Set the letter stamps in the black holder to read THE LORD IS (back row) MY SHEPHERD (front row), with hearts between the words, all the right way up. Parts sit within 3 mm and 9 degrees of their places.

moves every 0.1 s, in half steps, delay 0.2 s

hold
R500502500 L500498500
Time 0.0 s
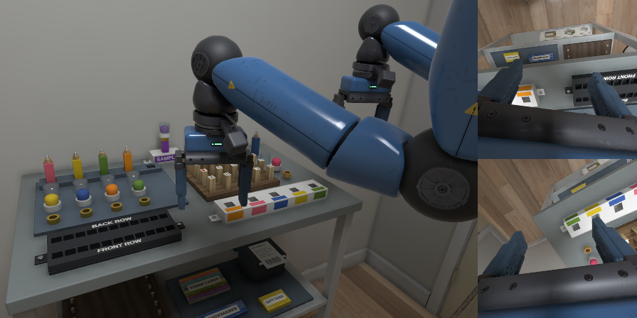C523 R569553422500600500402500481094e627519374 L493571371500600500402500481094e555531325

R500510500e500512500 Le497512503
R501520499e500522500 Le496522504
R501524499e500528500 Le493526504
R500522500e500524500 Le494524506
R500516500e500516500 L500500500
hold
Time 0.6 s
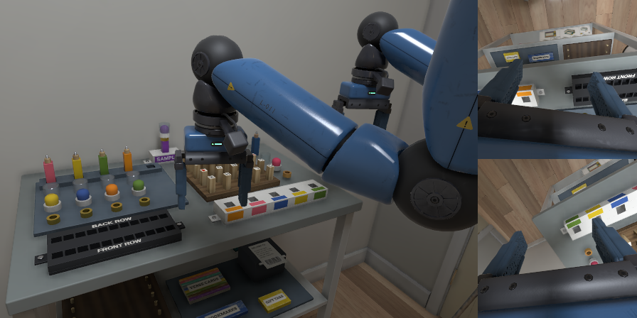C523 R569557422500600500402500481094e627523373 L493571371500600500402500480094e554534325

hold
L501500499
B502499502
R500500500 B507497506
B513495512
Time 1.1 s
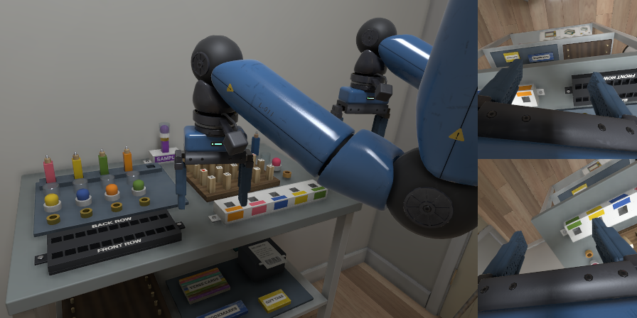C523 R569559422500600500402500481094e627525373 L493571371500600500402500480094e554536326

B519492518
B524490522
B528488526
B532487530
B534486533
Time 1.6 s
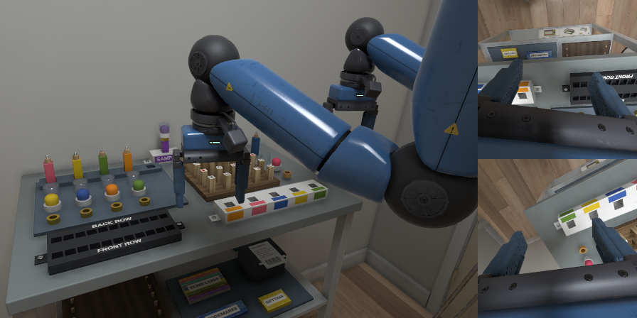C523 R564559429500600500403500475094e626525383 L492571374500600500403500474094e555536331

B536486534
B536486534
B536486534
B535486533
B533487530
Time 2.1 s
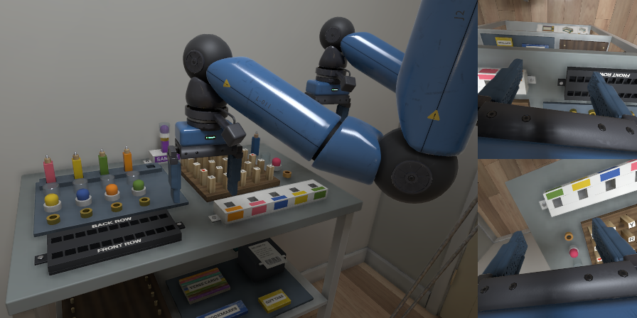C523 R554559443500600500407500463094e621525404 L489571379500600500407500462094e557536344

B529488527
B524490524
B519492519
B514494513
B509497508
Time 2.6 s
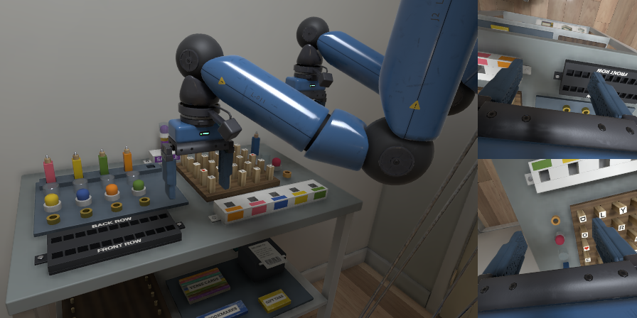C523 R543560454500600500412500452094e613525425 L485571383500600500412500452094e557536357

hold
hold
hold
hold
hold
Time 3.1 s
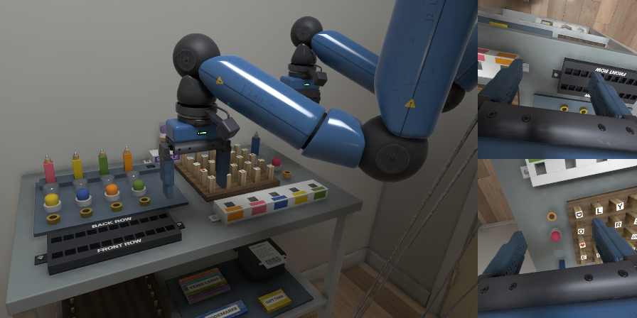C523 R541559455500600500413500451094e611525427 L484571383500600500413500451094e557536359

hold
hold
hold
hold
R512498505501500502500 L500500509501500502460
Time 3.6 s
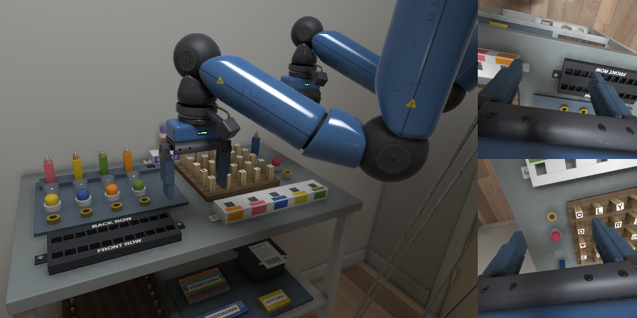C523 R541559455500600500413500451094e612525427 L485571383500600500413500451094e557536359

R528498515504500503500 L498500523502500504460
R551500530504500504500 L495498547502500504460
R570502541505500506500 L493498571
R578500548506500508500 L490500595
R582500551508500507500 L488500614502498499460
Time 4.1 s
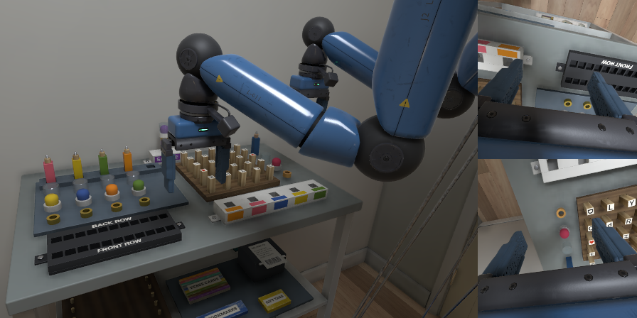C523 R549559460497600502413499451094e617528427 L484571391498600501413499451090e555536359

R582500551508500507500 L487498621501498497460
R577500546508500507500 L487498625502498499500
R566500538505500506500 L485500626503496501500
R554500531504500504500 L485500626504496500500
R536500522504500503500 L487498625504498500500
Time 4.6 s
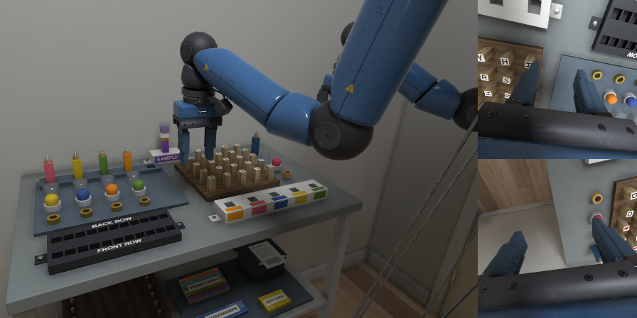C523 R570559473489599509413495451094e634533424 L480571422499600501414499450043e542534371

R522500512504500503500 L485498626504498503500
R509500504 L485500626504496503500
R503500501 L485500626505496502500
L486510619
L488524605503498501500
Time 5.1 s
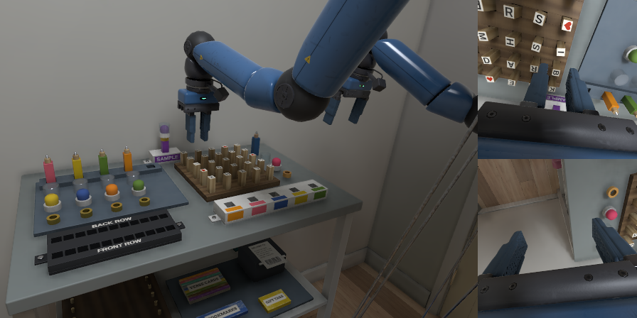C523 R578559477487598512413494451094e640535422 L476571460497600503415499447028e527522397

L490540574504496503500
L492550542
L496542515
L497526504503500501500
L499514498
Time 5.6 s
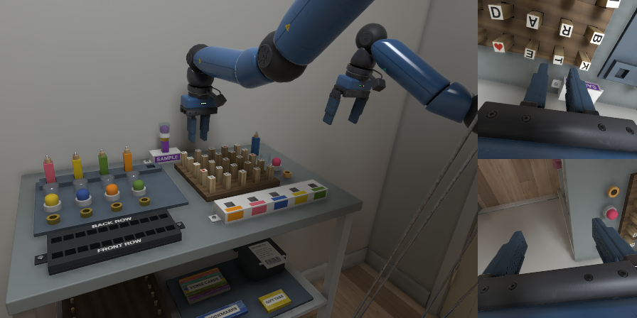C523 R578559477487598512413494451094e640535422 L474581478496600504417499445028e522511410

hold
hold
hold
L499510498
L501522497500498500500
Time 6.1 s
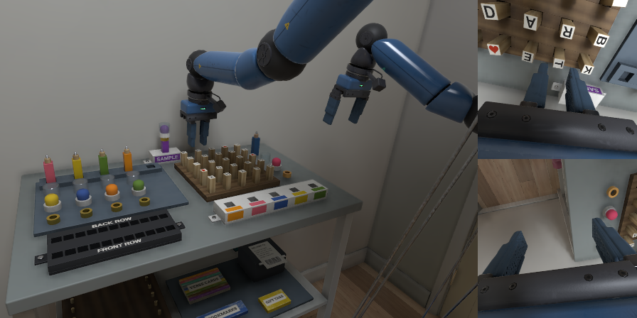C523 R578559477487598512413494451094e640535422 L474583478496600505417500445028e522510410

L501532497
L500536500
L500528500
L500518500502500499472
L500508500
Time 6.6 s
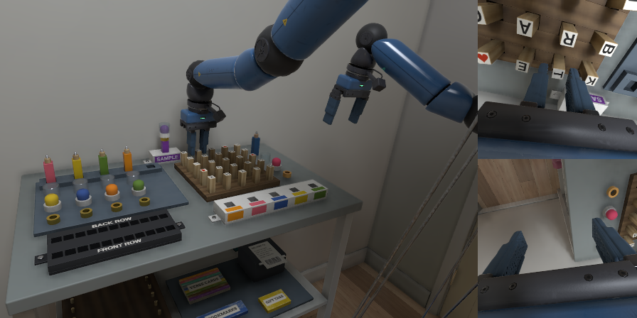C523 R578559477487598512413494451094e640535422 L474590478496600505417500444028e521509412

hold
hold
hold
hold
L500498500
L500488500
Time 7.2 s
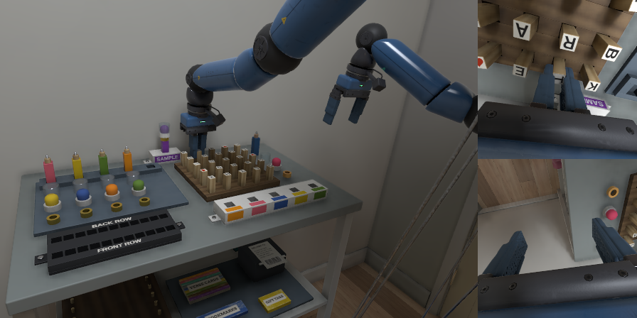C523 R578559477487598512413494451094e640535422 L474592478496600506417500444014e520508412

L500474500
L500450496498506501500
L495432487498512501500
L479436459498524501500
L462450425497536499500
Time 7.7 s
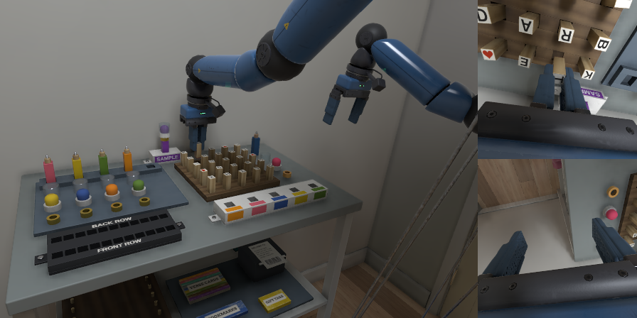C523 R578559477487598512413494451094e640535422 L474584477496600506415500447014e521510410

L449474398497546499500
L442492386497550499500
L440500380497552499500
L441500382497552499500
L442500381497552499500
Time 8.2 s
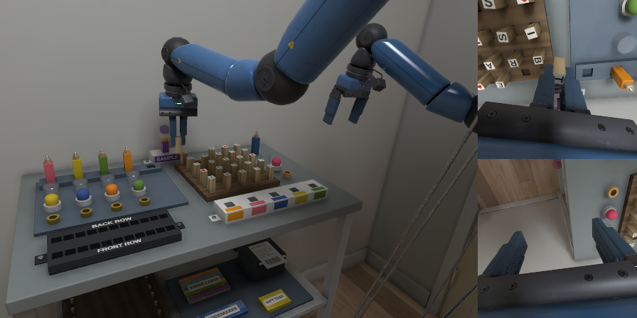C523 R578559477487598512413494451094e640535422 L462575454498600506402499483014e521519396

L443500383498552501500
L442500381498554501500
L442500381500554500500
L440500380500552500500
L440500380500552500500
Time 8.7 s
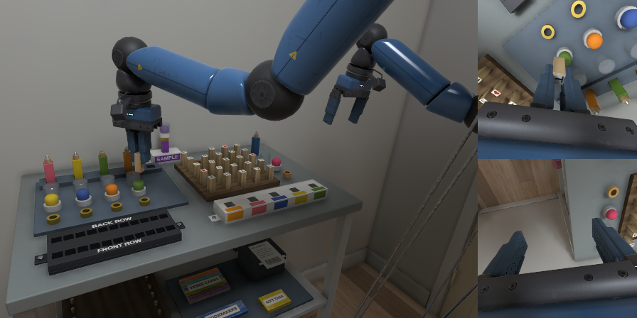C523 R578559477487598512413494451094e640535422 L446575421502600505405500532014e516523382

L441498382500552500500
L443500383500552500500
L443502387500550500500
L450510396500546500500
L466532428500536500500
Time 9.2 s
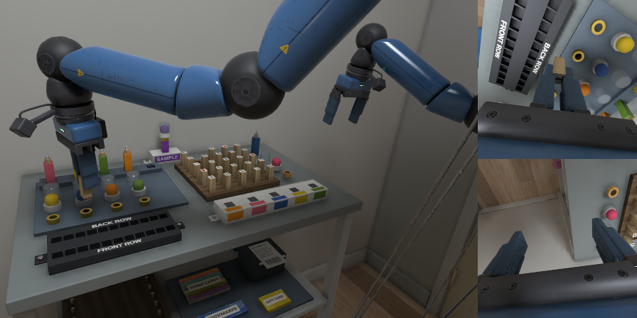C523 R578559477487598512413494451094e640535422 L430576389505600505432500573014e506519370

L482552464500524500500
L494546487498512501500
L499528498499504503500
L501512502
hold
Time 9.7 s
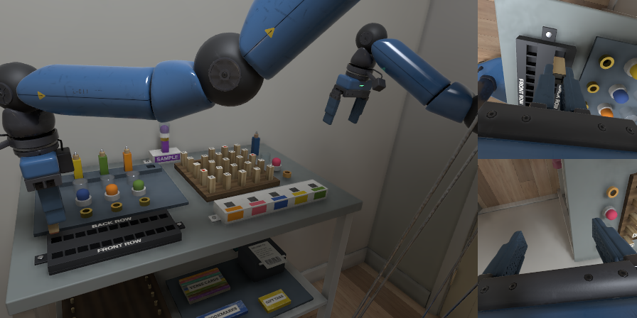C523 R578559477487598512413494451094e640535422 L423585375506600503451500587014e498513365

hold
L500500500
hold
L501504502
L501508502
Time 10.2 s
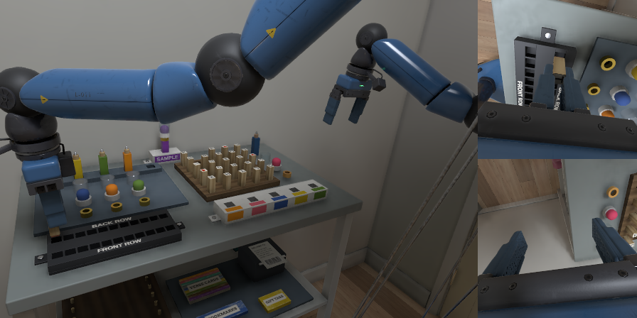C523 R578559477487598512413494451094e640535422 L423586375506600503451500587014e498514365

L500510500
L497510499
L499510498
L500512500
L500512500
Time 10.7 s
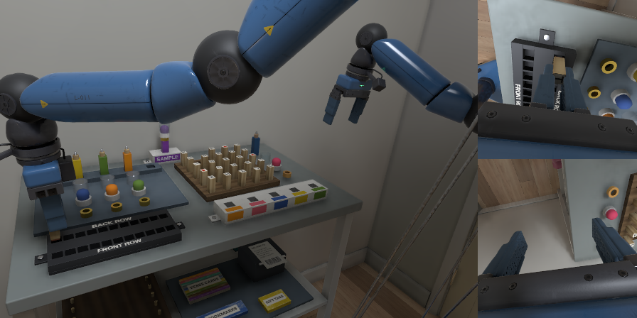C523 R578559477487598512413494451094e640535422 L423589375506600503451500587014e497513365

L500510500
L500510500
L500508500
L500504500500500500513
L500502500
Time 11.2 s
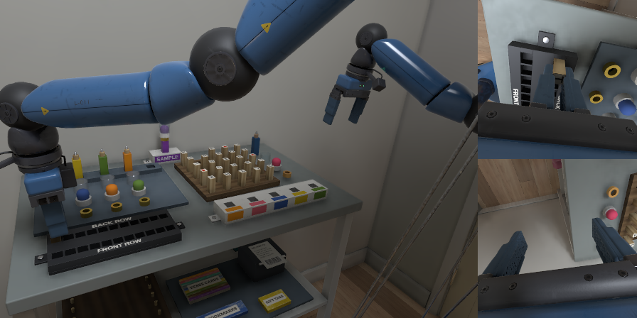C523 R578559477487598512413494451094e640535422 L423592375506600503451500587014e496512365

L500502500
hold
hold
hold
hold
